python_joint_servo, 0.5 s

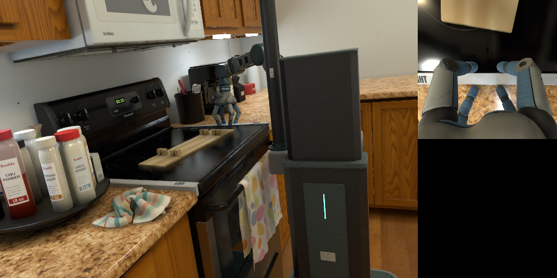R joints -45 -14 43 67 -29 73 41, 352 543 941, -17 0 -98, 70 71 -13, 64, tips 0 -40 157, 40 0 157, 0 43 158, -43 0 157. Torso joints 586. Base. Camera -1229 -148 1297, 86 44 -24, 42 -90 -14
arm.servo_j([-0.778, -0.241, 0.757, 1.176, -0.514, 1.266, 0.721])
arm.gripper.move(0.064)
arm.move_thumb(0.000, -0.040, 0.157)
arm.move_index(0.040, 0.000, 0.157)
arm.move_middle(0.000, 0.043, 0.158)
arm.move_ring(-0.043, 0.000, 0.157)
torso.move(0.586)
base.move(0.000, 0.000, 0.000)

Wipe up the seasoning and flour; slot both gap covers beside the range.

arm.servo_j([-0.779, -0.237, 0.758, 1.174, -0.518, 1.266, 0.723])
arm.gripper.move(0.062)
arm.move_index(0.041, 0.000, 0.157)
arm.move_middle(0.000, 0.040, 0.158)
arm.move_ring(-0.040, 0.000, 0.157)
base.move(0.000, 0.000, -0.002)
